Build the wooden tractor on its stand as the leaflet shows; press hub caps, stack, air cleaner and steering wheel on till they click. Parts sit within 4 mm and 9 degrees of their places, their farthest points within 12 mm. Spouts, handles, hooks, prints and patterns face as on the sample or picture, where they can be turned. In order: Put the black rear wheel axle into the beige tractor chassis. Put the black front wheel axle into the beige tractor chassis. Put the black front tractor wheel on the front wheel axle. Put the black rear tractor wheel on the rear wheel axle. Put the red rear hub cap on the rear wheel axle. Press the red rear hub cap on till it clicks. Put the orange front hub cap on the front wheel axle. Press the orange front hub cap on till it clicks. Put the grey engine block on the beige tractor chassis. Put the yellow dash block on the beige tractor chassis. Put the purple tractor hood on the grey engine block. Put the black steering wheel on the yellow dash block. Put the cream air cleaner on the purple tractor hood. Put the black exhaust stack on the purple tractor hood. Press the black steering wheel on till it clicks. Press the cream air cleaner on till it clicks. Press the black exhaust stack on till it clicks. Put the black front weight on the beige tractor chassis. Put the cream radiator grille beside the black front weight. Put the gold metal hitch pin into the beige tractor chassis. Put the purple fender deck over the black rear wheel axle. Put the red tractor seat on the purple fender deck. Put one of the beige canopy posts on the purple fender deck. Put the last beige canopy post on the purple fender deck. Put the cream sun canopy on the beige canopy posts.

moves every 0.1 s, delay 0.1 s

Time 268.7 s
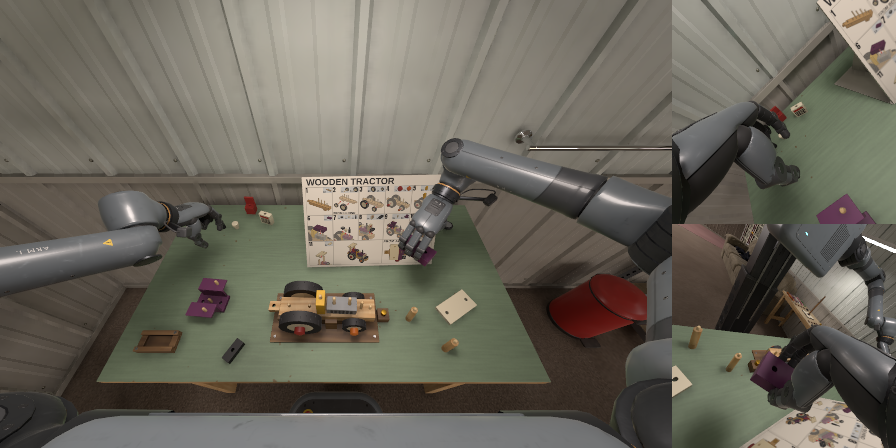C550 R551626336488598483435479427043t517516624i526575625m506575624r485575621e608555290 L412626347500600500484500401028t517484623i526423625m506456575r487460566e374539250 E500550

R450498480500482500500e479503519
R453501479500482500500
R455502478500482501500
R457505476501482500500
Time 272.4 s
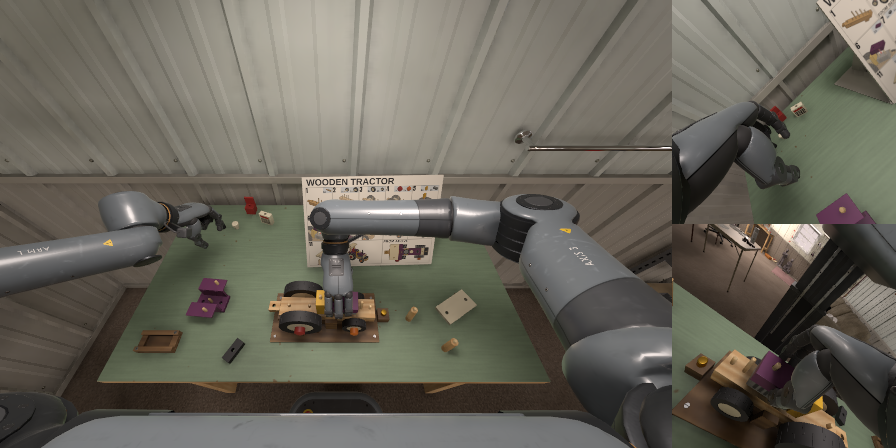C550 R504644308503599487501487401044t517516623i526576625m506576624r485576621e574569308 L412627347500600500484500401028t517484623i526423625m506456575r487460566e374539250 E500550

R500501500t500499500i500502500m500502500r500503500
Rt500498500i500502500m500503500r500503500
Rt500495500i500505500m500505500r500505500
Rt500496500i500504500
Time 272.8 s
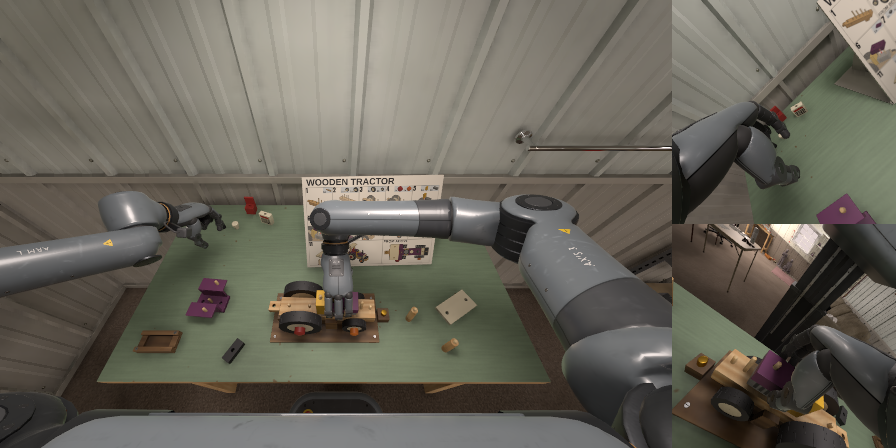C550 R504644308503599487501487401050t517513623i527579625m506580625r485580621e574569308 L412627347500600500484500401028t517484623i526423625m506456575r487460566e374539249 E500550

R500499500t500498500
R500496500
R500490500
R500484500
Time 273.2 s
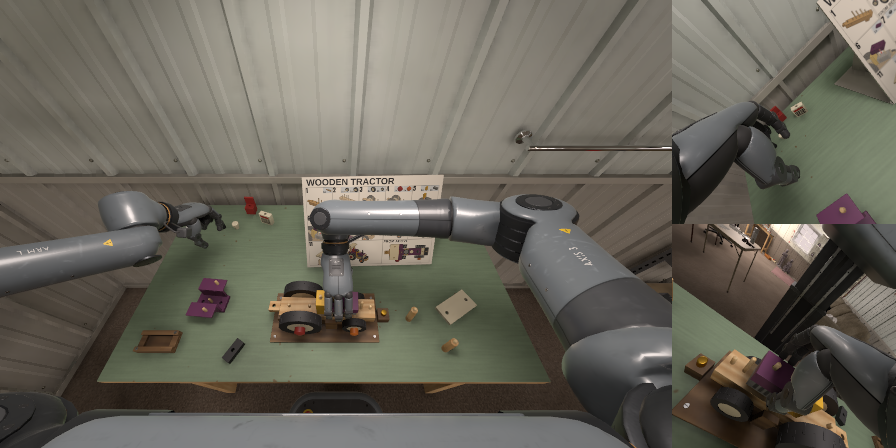C550 R504643308503599487501486401056t517510623i527583625m506583624r484583621e574569308 L412627347500600500484500401028t517484623i526423625m506456575r487460566e374539249 E500550

R501484500
R501487500
hold
hold
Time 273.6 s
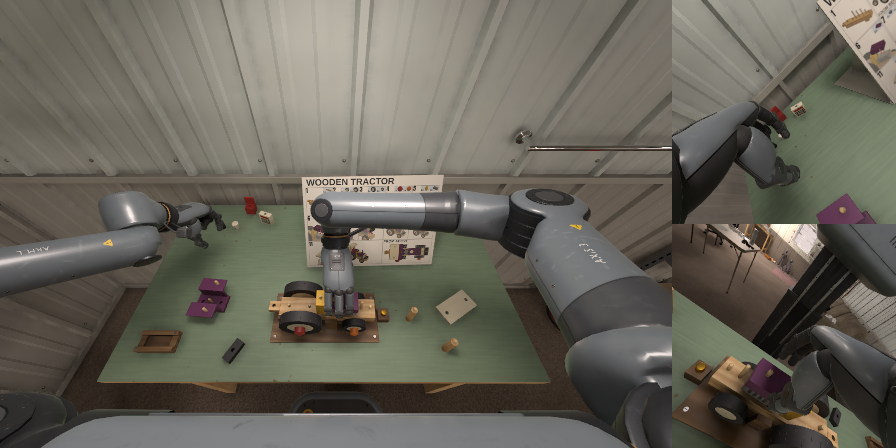C550 R505637308503599487501487401056t517510623i527583625m506583624r484583621e576566308 L412627347500600500484500401028t517484623i526423625m506456575r487460566e374539250 E500550

R500500500
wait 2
Rt500498501i500504501m500501501r500499500
Rt500491501i501511501m500507501r501485495
Rt500483500i502518500m500516501r503465479
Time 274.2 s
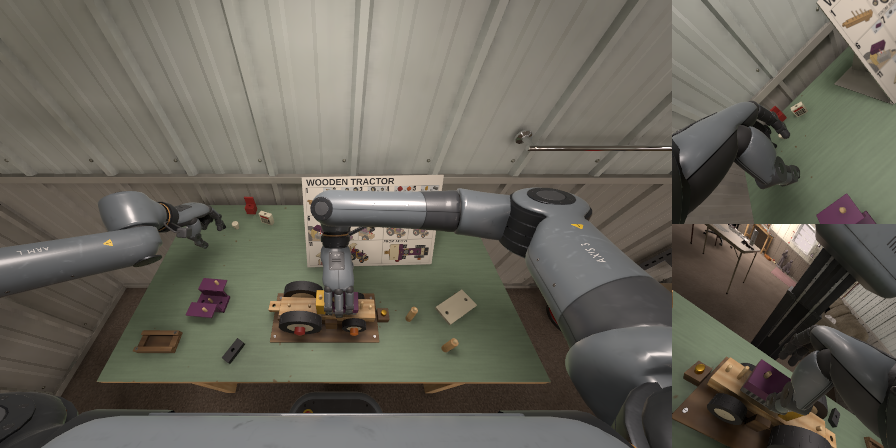C550 R505637308503599487501487401060t517509624i527586625m506584625r484581621e576566308 L412627347500600500484500401028t517484623i526423625m506456575r487460566e374539249 E500550

Rt500481498i502517498m500520499r502463460
Rt500486498i501511498m500516499r501477454
hold
Rr500499487
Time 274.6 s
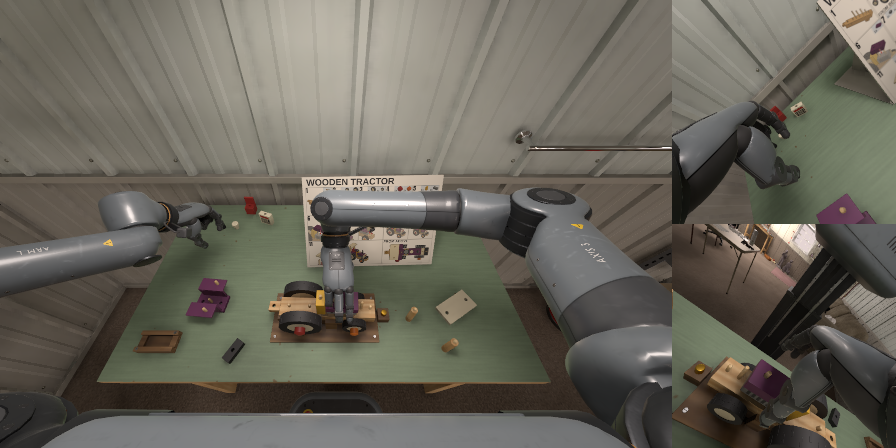C550 R505637308503599487501486401096t516490623i529604624m506604625r487541580e576566308 L412627347500600500484500401028t517484623i526423625m506456575r487460566e374539249 E500550

Rr500500496
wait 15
Lt500501500i500499500
Lt500506501i501493501m500500508
Lt500515501i502483501m500491528
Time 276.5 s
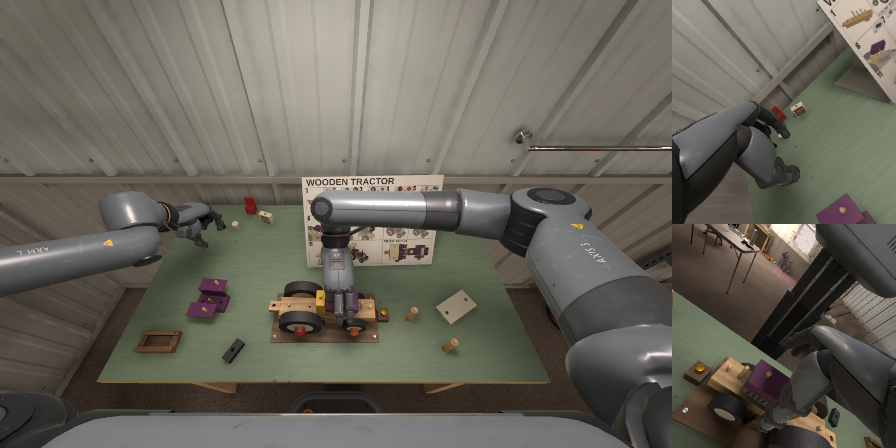C550 R505637308503599487501487401096t516487621i529606623m506607625r487541567e576566308 L412627347500600500484500401028t516484623i526423625m506456575r487460566e374539249 E500550

Lt500523500i502476499m500464545
Lt501522498i502479497m500440538
Lm500454519
Lm500473502
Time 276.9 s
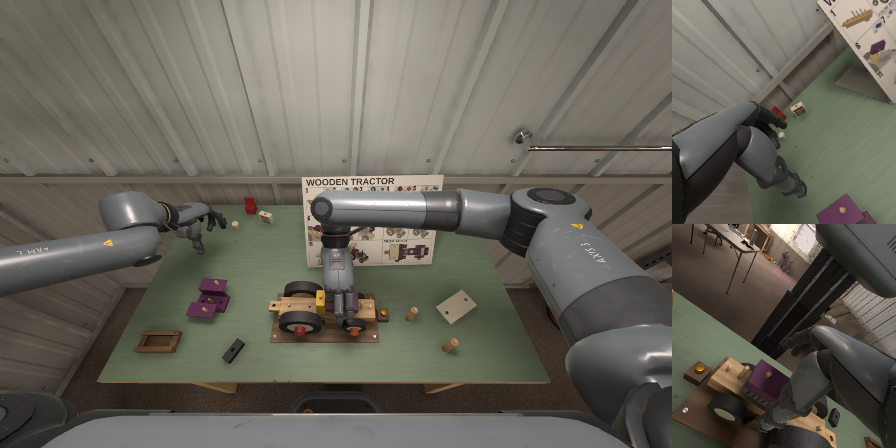C550 R505637308503599487501487401096t516487621i529606623m506607625r487541567e576566308 L412627347500600500484500401089t517509623i529396624m506410625r487460566e374539249 E500550

Lm500489499
hold
hold
hold
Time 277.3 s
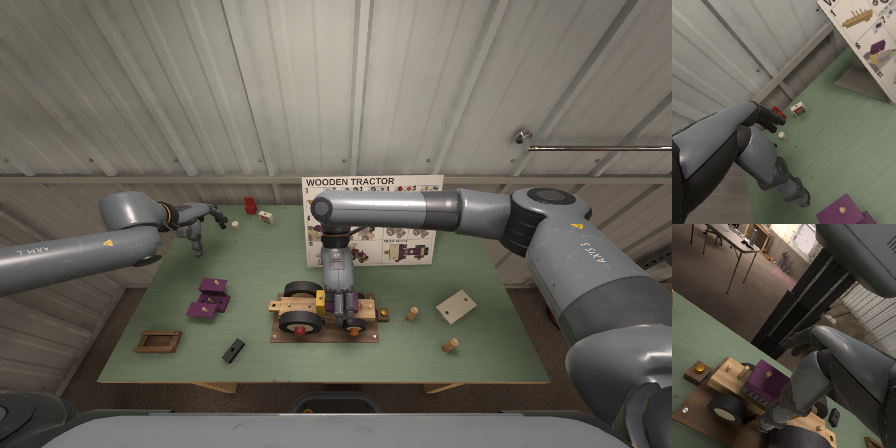C550 R505637308503599487501487401096t516487621i529606623m506607625r487541567e576566308 L412627347500600500484500401096t517512622i529394623m506394625r487460566e374539249 E500550

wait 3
R504499501500503500500t500512502i499491501m500496499 L499504505t499490502i499509502m500504500
R509498503500506500500t500517502i499485501m500490499 L498508512t499484502i499514502m500510500
R516497506500511500500t500517502i499485501m500488500e520493494 L496516522500501500500t500484501i499514501m500512500
R523496508501515500500t500514500i499487500m500487500 L494522532500502500500t500489500i499510500m500512500
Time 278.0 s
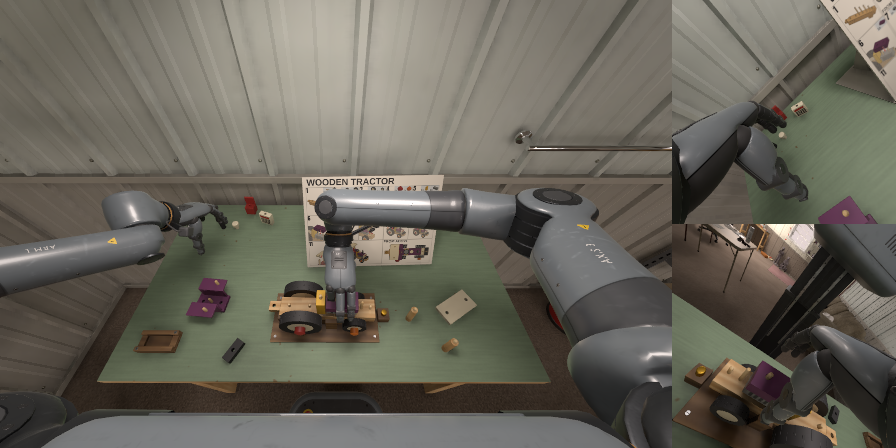C550 R506636309503599487497487401085t516497623i528596624m506602624r487541567e579565308 L412628350500600500484500401087t517504624i528403625m506398625r487460566e374541252 E500550

R527495510501517500500t500506500i499494500m500487500 L492527538500502500500t500490500i499509500m500512500
R528495510500518500500t500506500i499495500m500488500 L492528540500502500500t500487500i499510500m500512500
R529495509500519500500t500504500i500498500m500500501 L492529541500502500500t500488500i499509500m500512500e516524536
R528495509501519500500t501513499i500494500m500499500r500500498 L491529541500502500500t500497500i499510500m500512500e520522538
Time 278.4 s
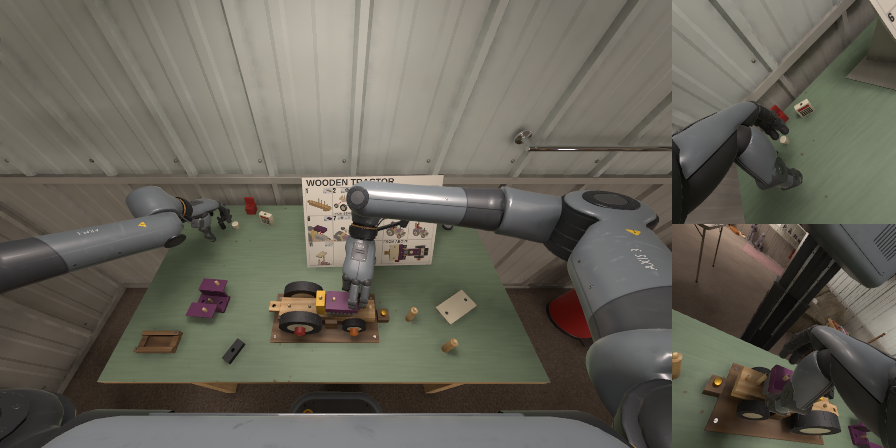C550 R517635313499599487473488405059t517509624i527585625m506585624r487541567e592562302 L408640364501600499481499402056t517488624i527416625m506414625r487460566e377553263 E500550

R528495509501519499500t500499500i500499500r500499500 L491528541501502500500t500498500i500505500m500505500
R528496510501519499500t501508499i500494500m500491499r500500499 L491528540501502500500t500498500i500504500m500505500
R528497510501518500500t500496500i500500501m500496500r500500501e522489481 L491525537500502500500t500497500
R527498510500518500500i500501500e520488481 L493521530500502500500t500496499i500504499m500504499
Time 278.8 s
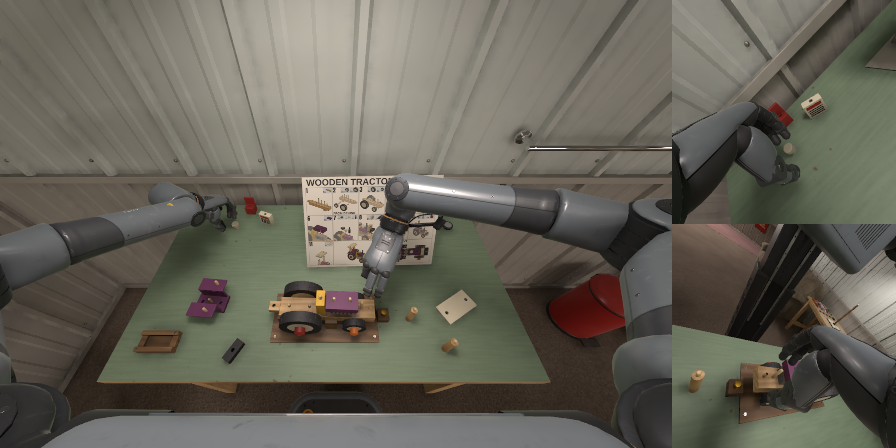C550 R528632317497599490447490416049t517516623i527581625m506583624r487540566e604558293 L404652382501600499477499403041t517482624i526425625m506424625r487460566e387563280 E500550

R527498511500519500500i500502500e518490481 L495514521t500499500i500501500m500501500
R527499510501519499500e517492480 L497508512
R527499510501518499500e516491480 L498503506501500501500i500499500
R526499510501518499500e514490481
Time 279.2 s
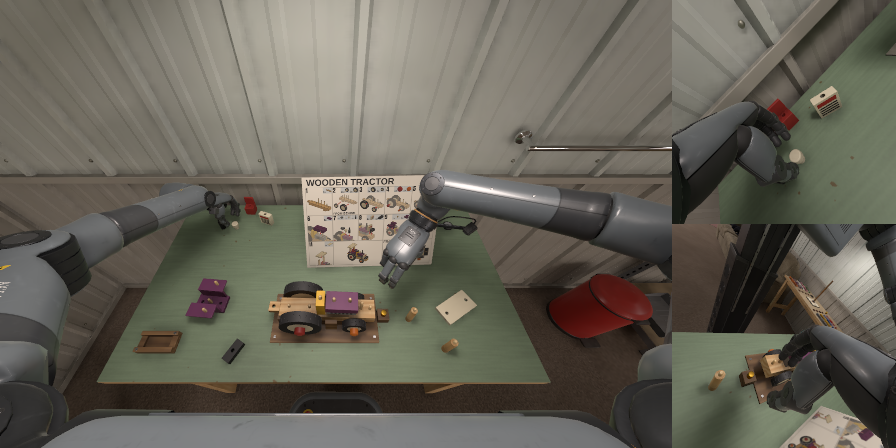C550 R540632322495599491426490434051t517513623i527581625m506581624r487540567e613553285 L402659391502600498476499403037t517480624i526427625m506427625r487460566e398570289 E500550

R526500511500519500500e512491482
R526500511500519500500
R527501511501519499500
R527500511501519499500
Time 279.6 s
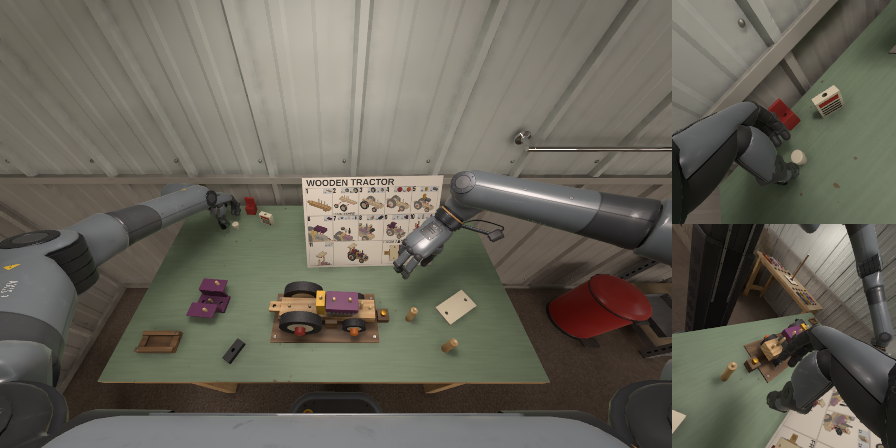C550 R551632327493600494410491457051t517513623i527581625m506581624r487540567e618550277 L402659392501600499475499403037t517480624i526427625m506427625r487460566e399571290 E500550

R526500510500518499500
R526499510500518499500
R526500511500519499500
R526500511501519499500
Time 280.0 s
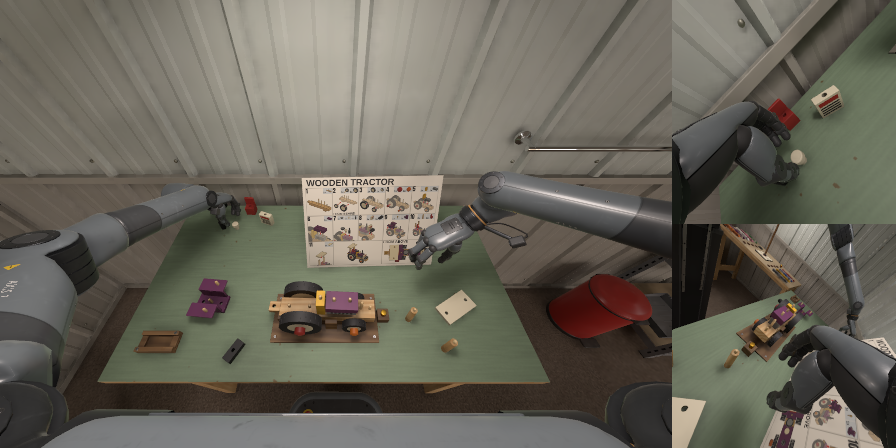C550 R562632332493600496402493484051t517513623i527581625m506581624r487540567e622547270 L402659392501600499476499403037t517480624i526427625m506427625r487460566e399571290 E500550

R526500511501518499500
R527500511500518499500
R527499511500519499500
R526500510500519499500
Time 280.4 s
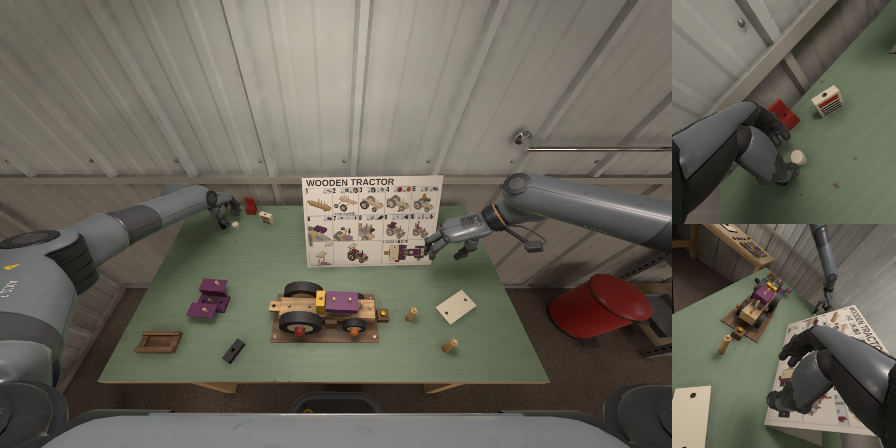C550 R574632337494600498401494511051t517513623i527581625m506581624r487540567e624544265 L402659392501600499476499403037t517480624i526427625m506427625r487460566e399571290 E500550

R526500510500519499500
R526500511500519499500
R526500511500518499500
R526500511500518499500
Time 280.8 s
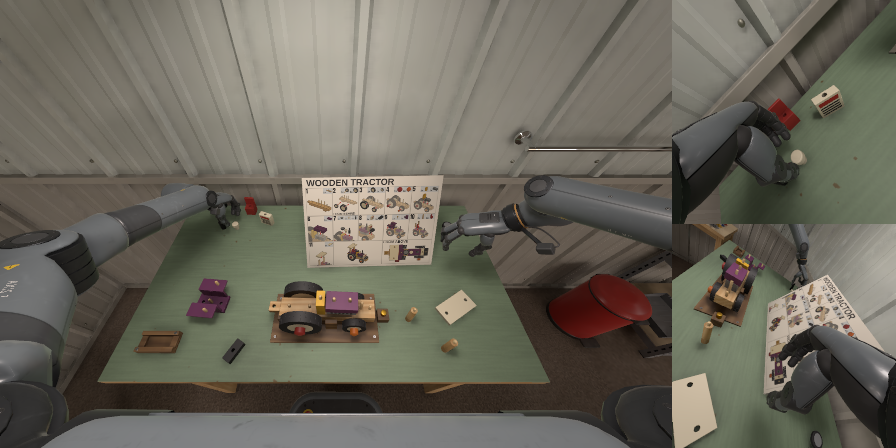C550 R586632342495600500409496542051t517513623i527581625m506581624r487540567e625541260 L402659392501600499476499403037t517480624i526427625m506427625r487460566e399571290 E500550

R526500511500519499500e500493497
R525501512500519499500
R522503516500519499500
R519507519499519499500
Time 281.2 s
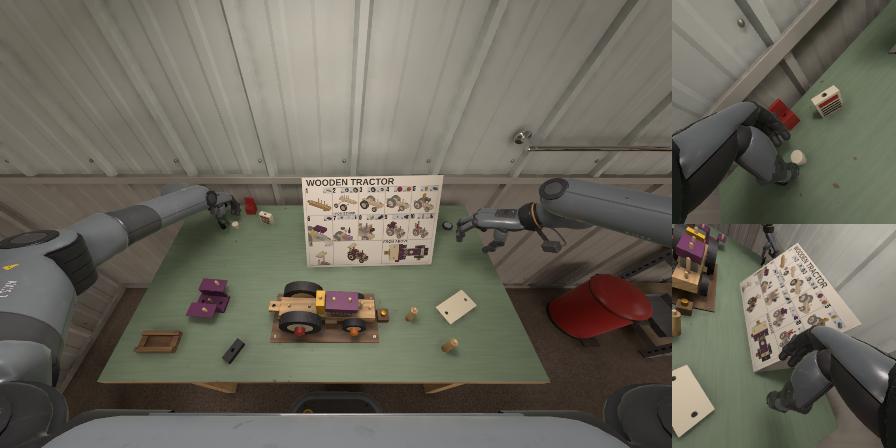C550 R596632347496600500422497563051t517513623i527581625m506581624r487540567e625539259 L402659392501600499476499403037t517480624i526427625m506427625r487460566e398571290 E500550

R515511524500518500500
R511516529500518500500 L500500500
R507521534500519499500
R503524538499519499500
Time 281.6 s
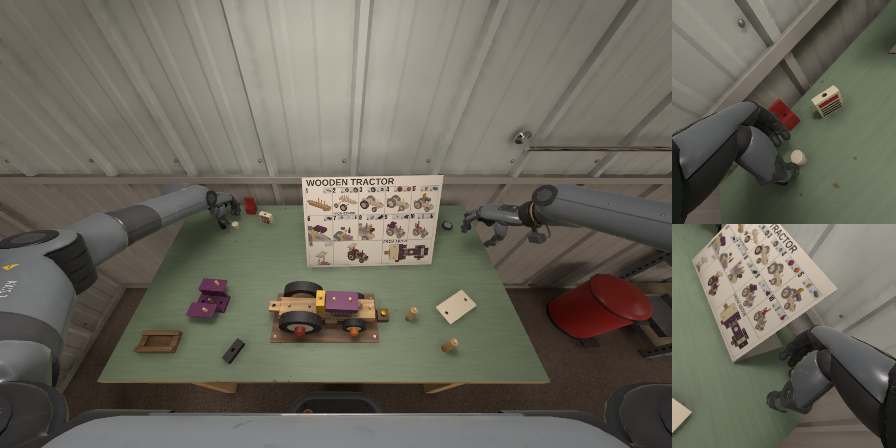C550 R603638359497600500446498584051t517513623i527581625m506581624r487540567e623544266 L402659392501600499476499403037t517480624i526427625m506427625r487460566e398571290 E500550

R501526540500519499500e485516536
R501527541500519499500e480516539
R501527542500519499500
R501526542500518499500
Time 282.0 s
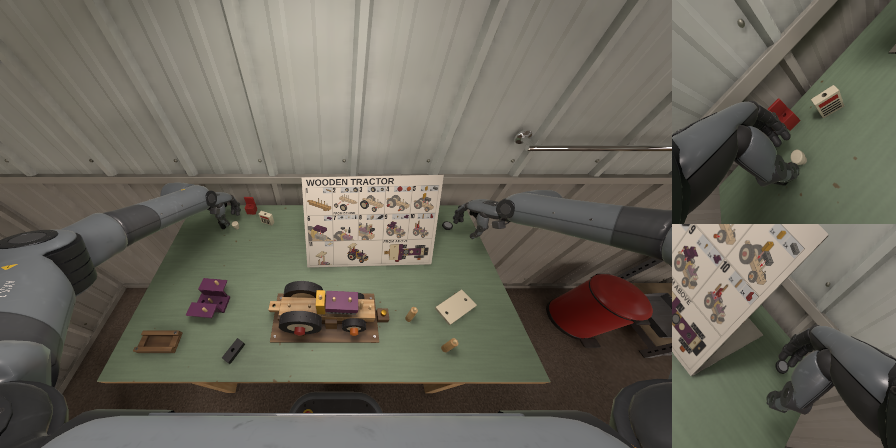C550 R604648374497600499468500595051t517513623i527581625m506581624r487540567e618550278 L402659392501600499476499403037t517480624i526427625m506427625r487460566e398570290 E500550

R500524538500517499500
R501521532500515499500
R501515523500510499500
R501509514500506499500
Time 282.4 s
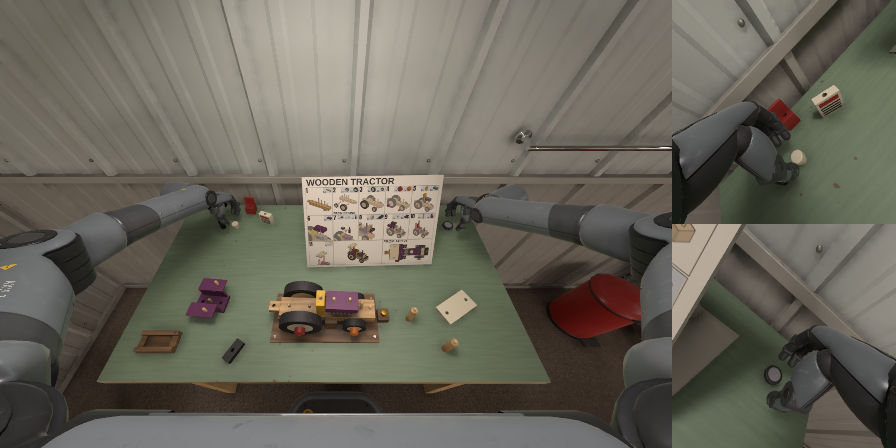C550 R604658390497600498494501600051t517513623i527581625m506581624r487540567e604562293 L402659392501600499476499403037t517480624i526427625m506427625r487460566e398570289 E500550

R501504507
hold
hold
hold
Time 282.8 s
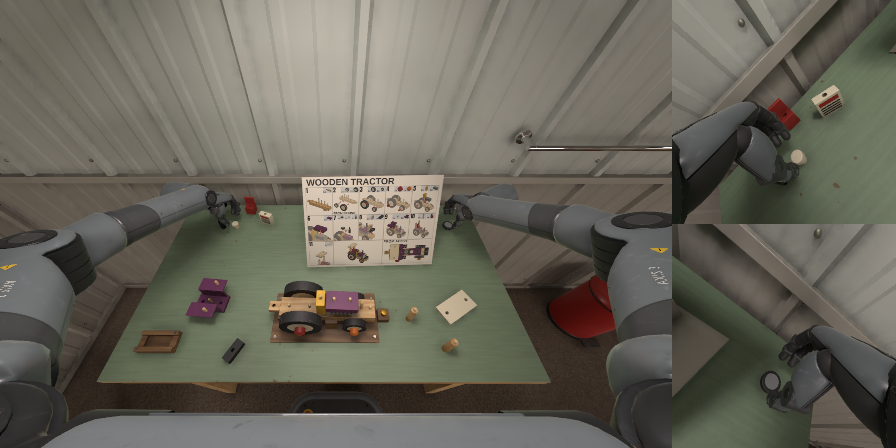C550 R604660393498600499498501600051t517513623i527581625m506581624r487540567e602564294 L402659392501600499476499403037t517480624i526427625m506427625r487460566e398570289 E500550

hold
R500502500
R501505500
R501509500
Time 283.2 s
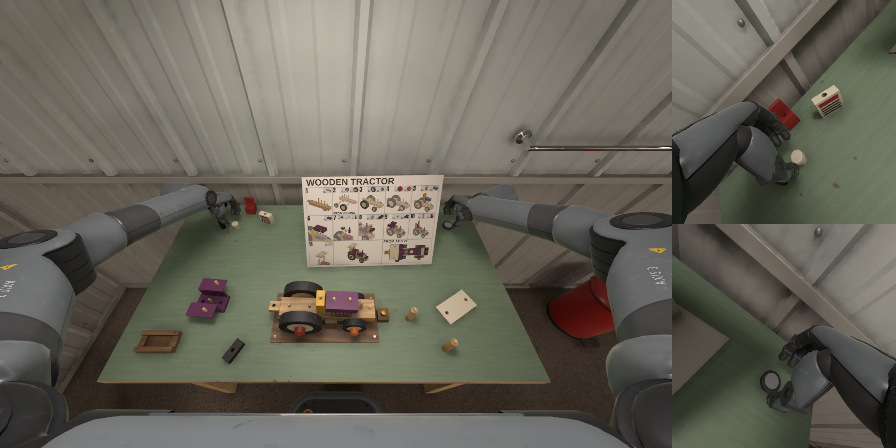C550 R604661393498600499498501600051t517513623i527581625m506581624r487540567e602564294 L402659392501600499476499403037t517480624i526427625m506427625r487460566e398570290 E500550

R501513500t500503500i500497500m500497500
R501516500t500504500i500499500m500499500
R500516500t500508500i500497500m500497500r500500498
R500514500t500501500i500499500m500499500r500499500
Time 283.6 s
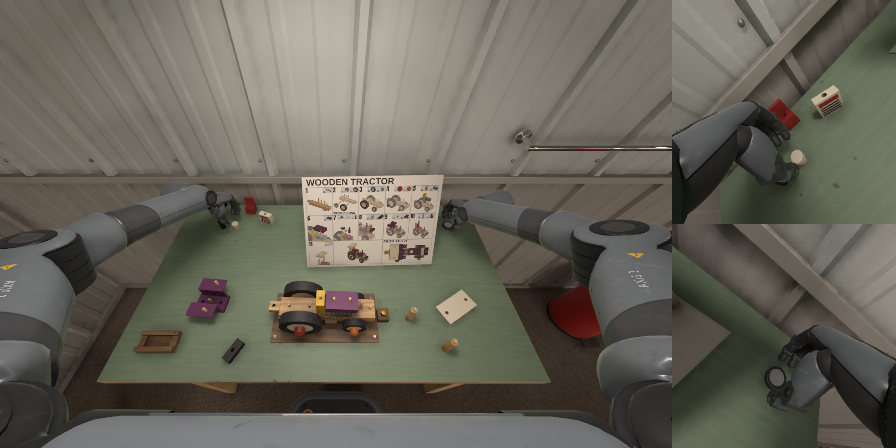C550 R605667393498600499497501600045t517517623i526579625m506579624r487540566e598570295 L402659392501600499476499403037t517480624i526427625m506427625r487460566e398570289 E500550

R500509500i500499500r500500501
Rt500497500r500500501
hold
hold
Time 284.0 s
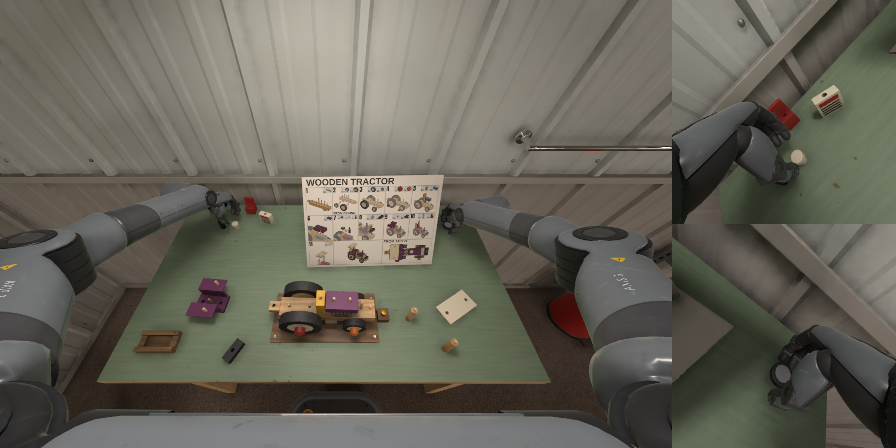C550 R605670393498600499498501600046t517516623i526578625m506578624r487540567e596573296 L402659392501600499476499403037t517480624i526427625m506427625r487460566e398570290 E500550

Rt500503500i500497500m500498500
Rt500508500i499491500m500492500
Rt500501500i500497500m500498500
Rt500505499i500498499m500498499r500500499
Rt500509499i500496499m500496499r500500497
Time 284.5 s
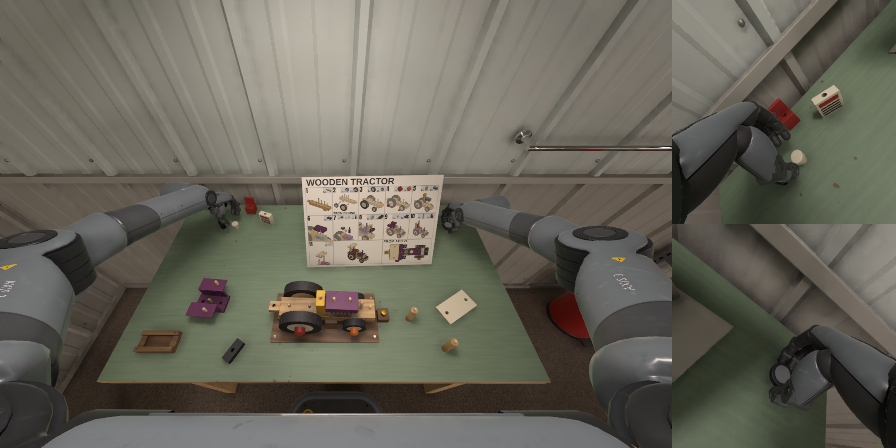C550 R605670393498600499497501600037t517520623i526573625m506574624r487540567e596573296 L402659392501600499476499403037t517480624i526427625m506427625r487460566e398570289 E500550

Rt501513498i500494499m500494499
Rt501510498r500500497
Rt501510498i499493499m500496499r500500497
Rr500500497
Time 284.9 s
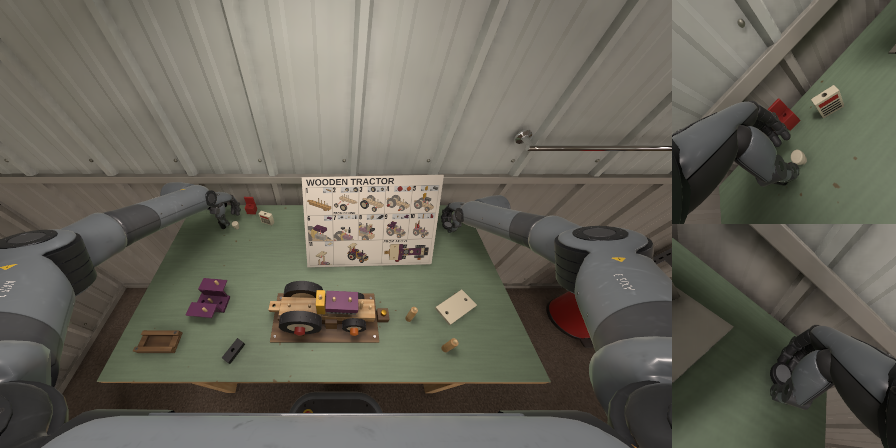C550 R605670394498600499497501600031t517524623i526573624m506571624r487540564e596573296 L402659392501600499476499403037t517480624i526427625m506427625r487460566e398570290 E500550

R500498500m500495499r500500497
R500495500r500500497
R500490499
R499484495501498500500m500496499r500501498e515478497
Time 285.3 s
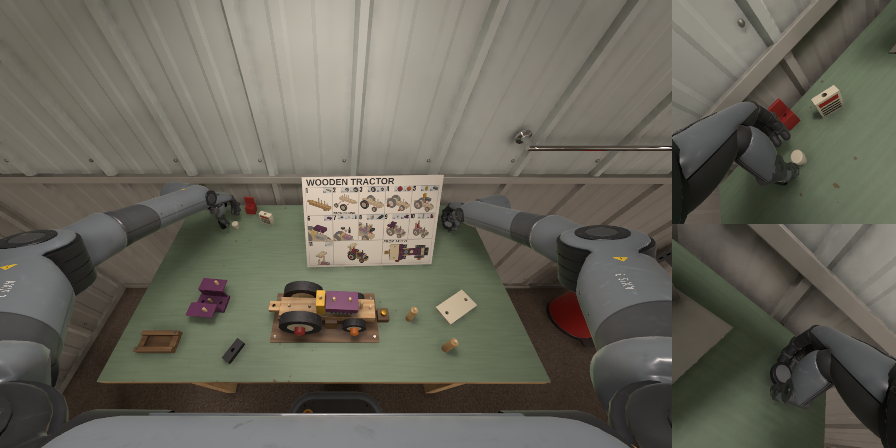C550 R604669394498600499498501600031t517524623i526572625m506571624r487540560e596572296 L402659392501600499476499403037t517480624i526427625m506427625r487460566e398570289 E500550

R495476486500493501500e525469489
R491469475499488502500
R487464467499484502500r500501499
R485461463499482502500
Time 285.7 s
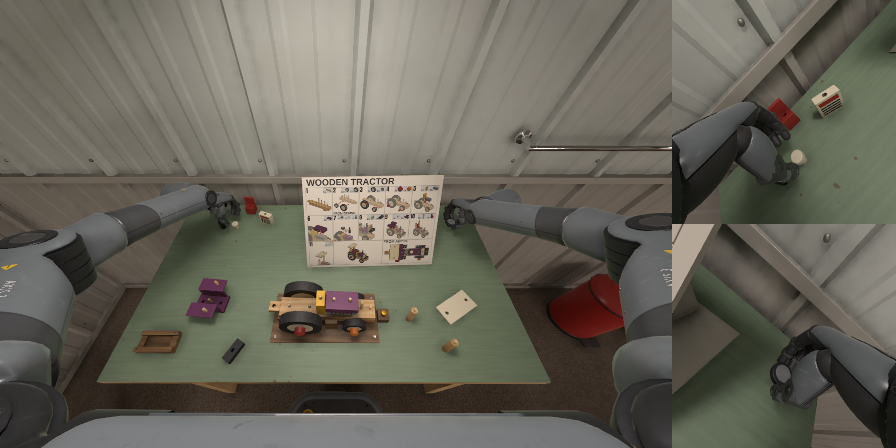C550 R603660388497600498488501599031t517524623i526572625m506571624r487541558e606560291 L402659392501600499476499403037t517480624i526427625m506427625r487460566e398570289 E500550

R483460462499481503500
R481462463498481503500
R478466465498481503500
R473470468498481503500
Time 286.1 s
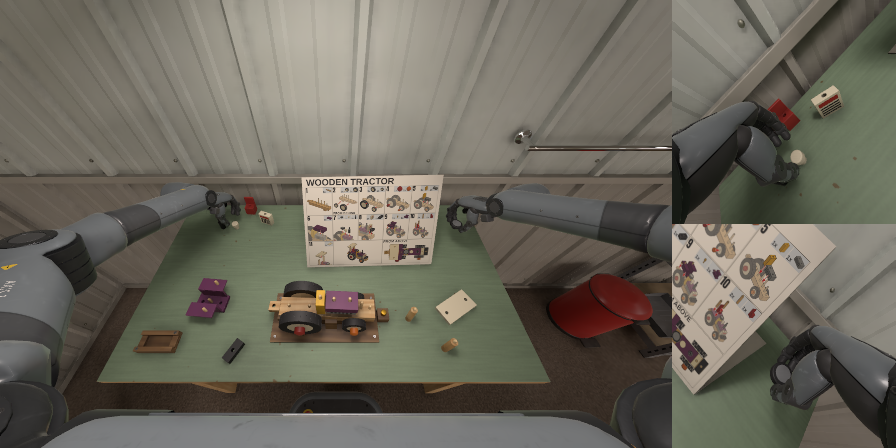C550 R595642371495600496460502592031t517524623i526572625m506571624r487542557e620546274 L402659392501600499476499403037t517480624i526427625m506427625r487460566e398571290 E500550

R467475470498480503500
R462479472498480503500e504489489
R456483475498481504500e501490495
R452486477498481504500
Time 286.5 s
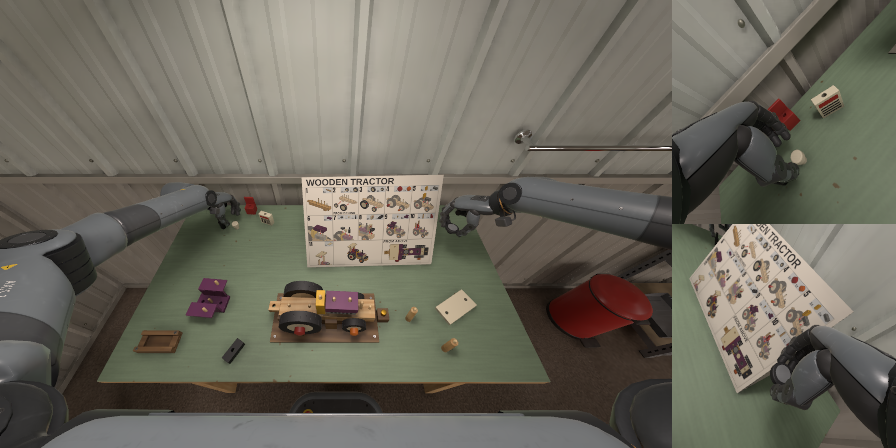C550 R583633359493599493439501579031t517524623i526572625m506571624r487542557e622541269 L402659392501600499476499403037t517480624i526427625m506427625r487460566e398571290 E500550

R449488477498481504500
R450489478498481504500
R450489478497482504500
R450489478497482504500
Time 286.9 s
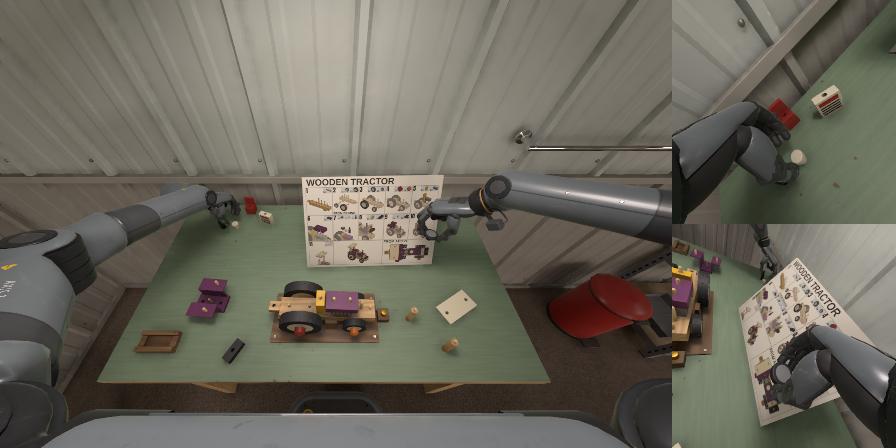C550 R563627349490599488419499559031t517524623i526572625m506571624r487542557e622540270 L402659392501600499476499403037t517480624i526427625m506427625r487460566e398570290 E500550

R450489478498482503500e492502517
R449489478497481503500
R450489478497482503500
R451490478497482503500
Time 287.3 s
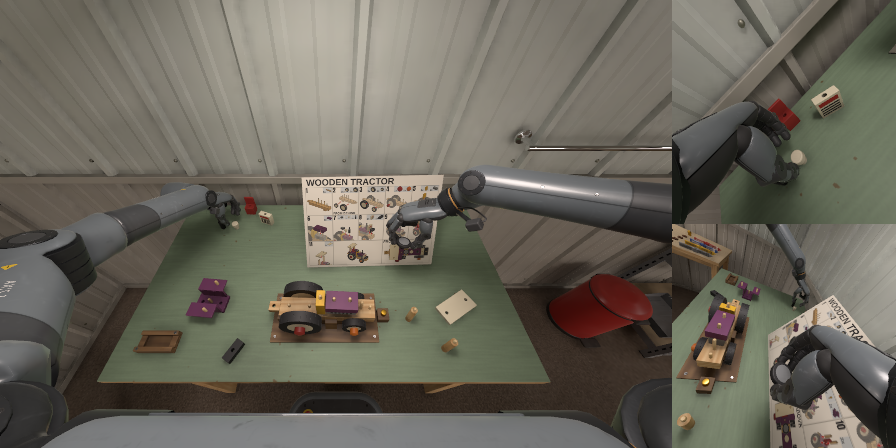C550 R541622339490598482406497535031t517524623i526572625m506571624r487542557e619542276 L402659392501600499476499403037t517480624i526427625m506427625r487460566e398571290 E500550

R451492477499482502500
R451496476500483501500e482506526
R452501474502484500500e480504526
R453507473505485499500
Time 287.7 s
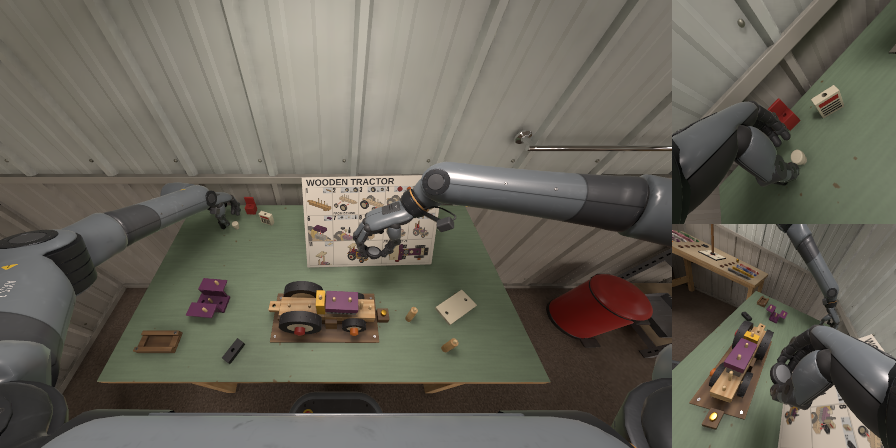C550 R520619328493597477401495510031t517524623i526572625m506571624r487542557e612545286 L402659392501600499476499403037t517480624i526427625m506427625r487460566e398571290 E500550

R454512471508486498500
R456515471510486498500
R461516472510488499500
R467514476509490500500e479504517
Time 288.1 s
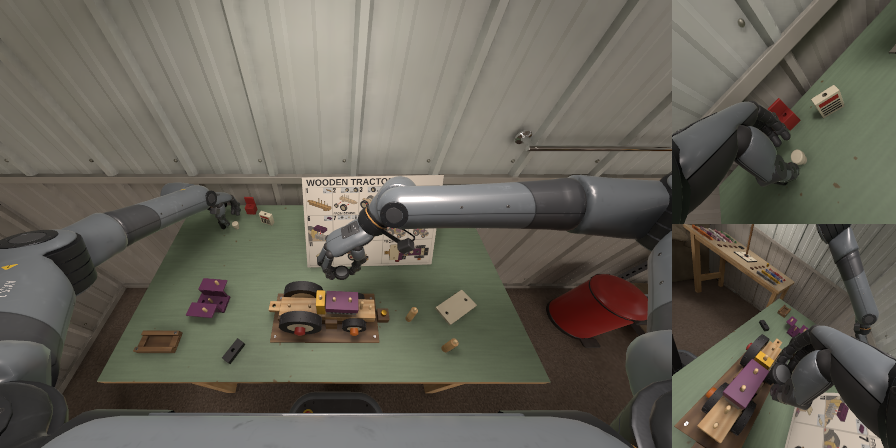C550 R499625315501599489401499484031t517524623i526572625m506571624r487542557e600549298 L402659392501600499476499403037t517480624i526427625m506427625r487460566e398571290 E500550

R477511483507493500500e484503512
R486507490505495500500
R494503495
hold
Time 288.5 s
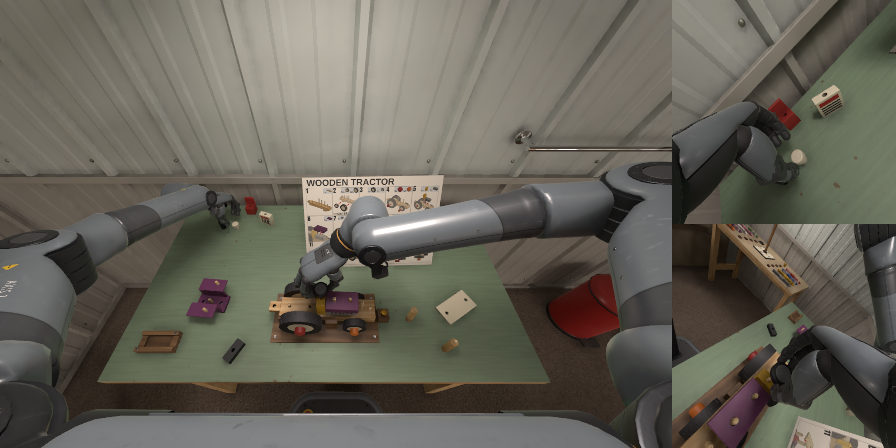C550 R491629309502600497403501475031t517524623i526572625m506571624r487542557e595550302 L402659392501600499476499403037t517480624i526427625m506427625r487460566e399571290 E500550

hold
hold
hold
R500501500500500501500
